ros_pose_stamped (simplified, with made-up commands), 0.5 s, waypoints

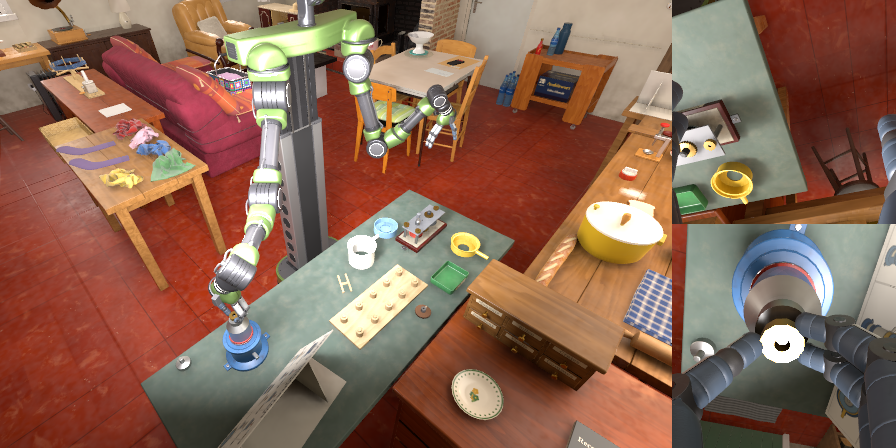R 459 -718 979, 0 0 -100, 92 40 0, 21, tips 0 -22 145, 12 16 146, -12 15 146. L 385 478 1068, 0 0 -100, 34 94 0, 126, tips 0 75 145, 12 -74 147, -12 -74 147. Base. Camera 1136 -902 1875, -56 51 -66, 69 72 -3
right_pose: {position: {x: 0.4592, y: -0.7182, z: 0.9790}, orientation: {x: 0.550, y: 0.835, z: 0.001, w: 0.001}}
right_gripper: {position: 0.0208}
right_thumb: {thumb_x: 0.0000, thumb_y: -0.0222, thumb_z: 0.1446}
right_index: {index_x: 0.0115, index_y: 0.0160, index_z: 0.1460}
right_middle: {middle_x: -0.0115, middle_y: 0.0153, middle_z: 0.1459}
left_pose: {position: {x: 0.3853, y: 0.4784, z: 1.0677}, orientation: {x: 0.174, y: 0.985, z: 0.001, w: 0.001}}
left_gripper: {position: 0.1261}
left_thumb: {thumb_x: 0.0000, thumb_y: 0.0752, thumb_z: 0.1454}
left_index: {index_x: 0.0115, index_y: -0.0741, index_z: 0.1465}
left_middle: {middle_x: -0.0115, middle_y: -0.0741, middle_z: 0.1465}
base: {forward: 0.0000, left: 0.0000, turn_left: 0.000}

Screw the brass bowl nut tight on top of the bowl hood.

right_pose: {position: {x: 0.4577, y: -0.7172, z: 0.9790}, orientation: {x: 0.140, y: 0.990, z: 0.002, w: -0.003}}
right_gripper: {position: 0.0262}
right_thumb: {thumb_x: 0.0000, thumb_y: -0.0247, thumb_z: 0.1446}
right_index: {index_x: 0.0115, index_y: 0.0180, index_z: 0.1460}
right_middle: {middle_x: -0.0115, middle_y: 0.0173, middle_z: 0.1458}
left_pose: {position: {x: 0.3849, y: 0.4790, z: 1.0676}, orientation: {x: 0.174, y: 0.985, z: 0.001, w: 0.001}}
base: {forward: 0.0000, left: 0.0002, turn_left: 0.000}
